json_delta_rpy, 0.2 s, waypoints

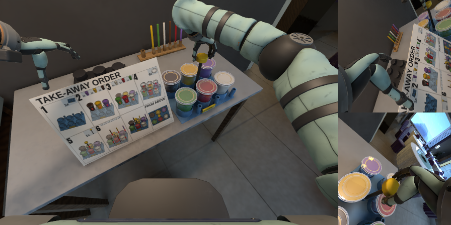R 621 -137 233, 0 0 -100, 32 -95 0, 56, tips 13 5 105, 20 74 106, 5 73 106. L 417 295 325, 0 -1 -100, -97 24 0, 81, tips 13 24 95, 18 -102 96, 3 -103 97. Base. Head 0 52. Camera 110 2 583, 55 0 -83, 0 -100 0

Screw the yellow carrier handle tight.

{"right": {"position": {"x": 0.6, "y": 0.3, "z": -0.6}, "rotation": {"roll": -0.1, "pitch": 0.1, "yaw": 16.0}, "grip": 0.60, "thumb": {"thumb_x": 0.0, "thumb_y": 4.0, "thumb_z": 0.0}, "index": {"index_x": 0.0, "index_y": -4.0, "index_z": 0.0}, "middle": {"middle_x": 0.0, "middle_y": -3.9, "middle_z": 0.0}}, "left": {"position": {"x": -0.1, "y": 0.1, "z": 0.1}, "thumb": {"thumb_x": 0.0, "thumb_y": 0.2, "thumb_z": -0.1}, "index": {"index_x": -0.3, "index_y": 0.2, "index_z": 0.2}, "middle": {"middle_x": 0.4, "middle_y": 0.1, "middle_z": 0.4}}}
